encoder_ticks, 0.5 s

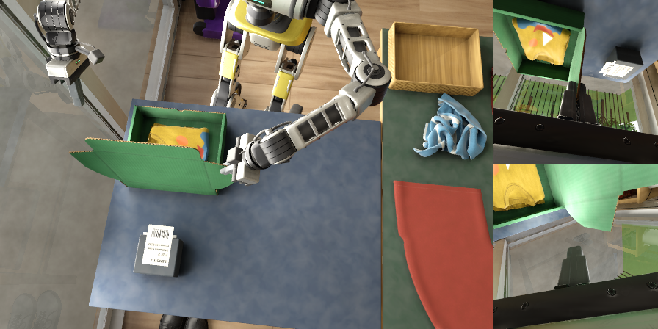R joints 105 50 -76 81 88 -85 -75, 581 -277 346, 52 17 -84, 80 25 55, 0. L joints 109 35 -97 68 -56 70 -42, 586 126 285, 21 -54 -82, 95 30 5, 2. Torso joints 375. Base. Camera 819 286 1220, -27 -12 -96, -39 92 0
3247,2614,1184,2964,3046,1083,1190,0,3283,2444,940,2819,1406,2847,1566,2,375,0,0,2048

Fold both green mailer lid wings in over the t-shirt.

3247,2614,1184,2964,3046,1083,1190,0,3326,2531,909,3055,1287,2720,1673,0,375,0,0,2048
